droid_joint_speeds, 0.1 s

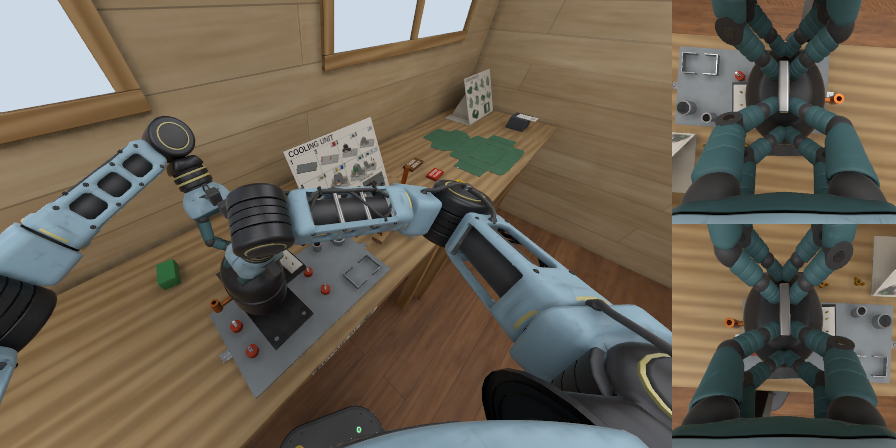R joints 79 16 -75 117 58 -94 154, 424 62 245, 42 24 -88, 50 -87 0, 3, tips 19 -8 130, 19 10 131, -19 5 130, -19 -4 130. L joints 82 25 -69 69 106 -110 -10, 486 97 244, -43 -25 -87, -50 86 0, 3, tips 18 9 130, 19 -10 131, -19 -3 130, -19 6 130. Torso joints 768. Base. Camera 139 -22 618, 66 -20 -72, -28 -96 0

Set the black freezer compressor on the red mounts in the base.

[0.00, 0.00, 0.00, 0.00, 0.00, 0.00, 0.00, 1.00, 0.000, 0.000, 0.000, 0.000, 0.000, 0.000, 0.000, 0.000, 0.000, 0.000, 0.000, 0.000, 0.00, 0.00, 0.00, 0.00, 0.00, 0.00, 0.00, 1.00, 0.000, 0.000, 0.000, 0.000, 0.000, 0.000, 0.000, 0.000, 0.000, 0.000, 0.000, 0.000, 0.000, -0.051, -0.004, -0.08]
